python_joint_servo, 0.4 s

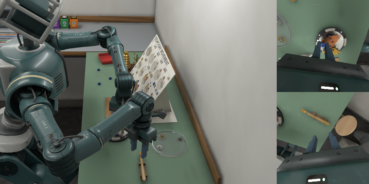R joints 95 75 -84 110 -85 100 1, 400 -369 141, 0 0 -100, 56 -83 0, 40. L joints 101 -7 -104 83 102 -77 152, 383 -122 66, 1 0 -100, -90 44 0, 15. Torso joints 333. Base. Camera 201 -1179 935, 18 82 -55, 98 -19 5
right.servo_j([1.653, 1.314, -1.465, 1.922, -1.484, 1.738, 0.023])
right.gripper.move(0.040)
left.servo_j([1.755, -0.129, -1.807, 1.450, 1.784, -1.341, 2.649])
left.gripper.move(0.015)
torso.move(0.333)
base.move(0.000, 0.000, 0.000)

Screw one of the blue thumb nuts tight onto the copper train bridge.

left.servo_j([1.743, -0.125, -1.817, 1.457, 1.771, -1.330, 2.652])
left.gripper.move(0.007)
